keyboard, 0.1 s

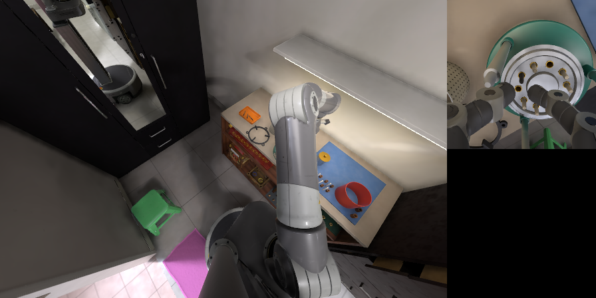R 447 760 493, 0 100 0, 2 0 -100, 13, tips 0 -19 176, 30 123 158, 0 17 179, -30 124 157. Base. Camera 907, 0 88 48, 100 0 0

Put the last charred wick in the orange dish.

> f10
